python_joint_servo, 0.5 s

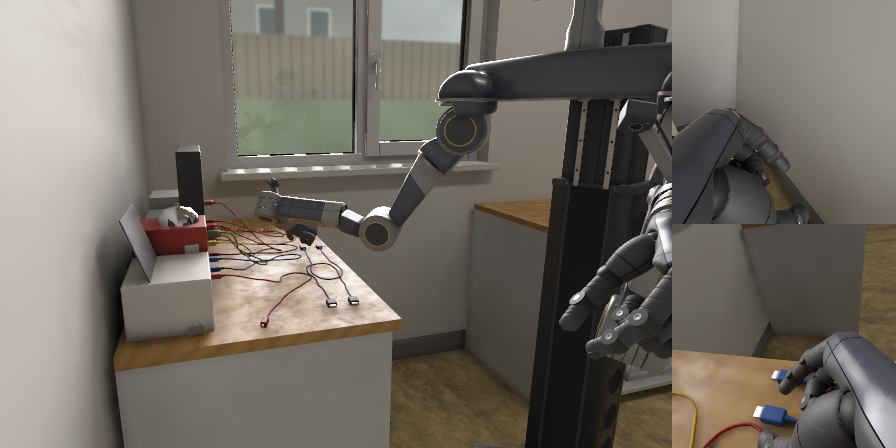R joints 62 41 -7 52 -52 -102 155, 171 -727 809, -27 -68 -68, -93 37 0, 22, tips 15 21 124, 15 73 125, 6 43 74, -10 40 66, -21 39 60. L joints -1 27 20 121 5 -91 47, 526 265 996, 56 -47 -68, -65 -76 -1, 18, tips 15 -24 124, 15 -71 125, 6 -43 74, -10 -40 66, -21 -39 60. Torso joints 522. Base. Camera 915 418 1175, -59 -77 -23, -79 61 0
right.servo_j([1.074, 0.724, -0.130, 0.906, -0.906, -1.778, 2.701])
right.gripper.move(0.022)
right.move_thumb(0.015, 0.021, 0.124)
right.move_index(0.015, 0.073, 0.125)
right.move_middle(0.006, 0.043, 0.074)
right.move_ring(-0.010, 0.040, 0.066)
right.move_little(-0.021, 0.039, 0.060)
left.servo_j([-0.015, 0.472, 0.348, 2.121, 0.079, -1.593, 0.816])
left.gripper.move(0.018)
left.move_thumb(0.015, -0.024, 0.124)
left.move_index(0.015, -0.071, 0.125)
left.move_middle(0.006, -0.043, 0.074)
left.move_ring(-0.010, -0.040, 0.066)
left.move_little(-0.021, -0.039, 0.060)
torso.move(0.522)
base.move(0.000, 0.000, 0.000)

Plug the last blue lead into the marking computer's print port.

right.servo_j([1.100, 0.708, -0.159, 0.893, -0.883, -1.757, 2.724])
right.gripper.move(0.016)
right.move_thumb(0.015, 0.025, 0.124)
right.move_index(0.015, 0.069, 0.125)
right.move_little(-0.021, 0.039, 0.059)
left.servo_j([-0.015, 0.477, 0.347, 2.121, 0.077, -1.598, 0.817])
left.gripper.move(0.019)
left.move_middle(0.006, -0.044, 0.074)
left.move_ring(-0.010, -0.040, 0.065)
torso.move(0.521)
